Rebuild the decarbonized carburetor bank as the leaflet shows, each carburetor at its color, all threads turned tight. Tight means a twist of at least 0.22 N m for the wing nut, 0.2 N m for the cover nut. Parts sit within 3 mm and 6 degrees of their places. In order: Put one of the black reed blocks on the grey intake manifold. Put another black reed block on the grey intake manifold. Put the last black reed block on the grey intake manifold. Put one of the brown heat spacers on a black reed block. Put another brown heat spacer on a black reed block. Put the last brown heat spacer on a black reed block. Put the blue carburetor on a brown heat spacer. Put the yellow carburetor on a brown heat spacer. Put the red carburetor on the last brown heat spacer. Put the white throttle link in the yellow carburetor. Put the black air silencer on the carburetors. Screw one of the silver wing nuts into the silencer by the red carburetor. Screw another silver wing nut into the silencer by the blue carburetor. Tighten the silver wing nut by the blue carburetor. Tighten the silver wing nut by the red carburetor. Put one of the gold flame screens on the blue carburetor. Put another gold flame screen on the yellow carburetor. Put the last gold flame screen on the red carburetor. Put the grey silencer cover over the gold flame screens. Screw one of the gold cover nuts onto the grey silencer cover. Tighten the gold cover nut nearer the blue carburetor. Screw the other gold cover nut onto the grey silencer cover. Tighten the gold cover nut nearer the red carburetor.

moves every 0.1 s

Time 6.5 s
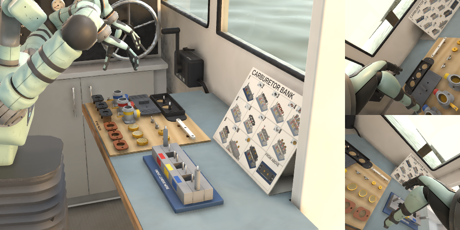C523 R456617639500600500599500514080t513490603i518589604m503590605e438570561 L453625728500600500401500486081t513510603i518411604m503411605e368609757

R499499499 L498498499
R498496498 L498495499e496490498
R497489498e494488500 L497489498e488472494
R497481498500500499500e489478500 L496481498500500499500e489467494
R497475498e488474500 L496474499e498479499
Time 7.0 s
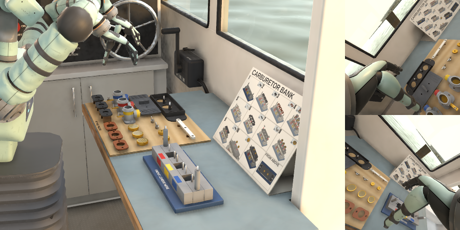C523 R455612639500600500599500514080t513490603i518589604m503590605e435564560 L452619728501600500401501486081t513510603i518411604m503411605e365599755

R497474499e490475500 L497474499e506489503
R500476500e492477500 L499477499e508490503
R501480499e494479500 L501480500e505488502
R501481498e495480500 L501480499e504486501
R500480498e495479500 L500479498e503484500
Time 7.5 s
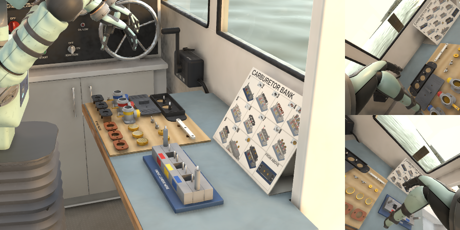C523 R455599639500600499599500514080t513490603i518589604m503590605e430551560 L452607729501600499401501486081t513510603i518411604m503411605e367591755

R499479498e494478501 L499479498e502482500
R499480499e495478501 L499480498501500500500e502481500
R500483499e497480501 L500483498e501481500
R501490499e498485501 L501490499e499484500
R501497499e500494501
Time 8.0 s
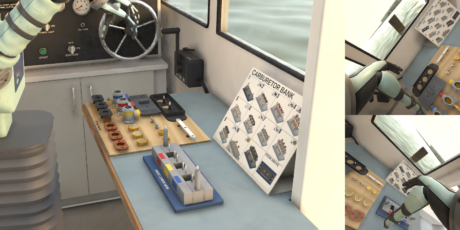C523 R456591639500600500599500514080t513490603i518589604m503590605e428540561 L453599728500600500401500486081t513510603i518411604m503411605e367581755

Re500500501
L500498499500500500500
hold
hold
L497497498 B500501502
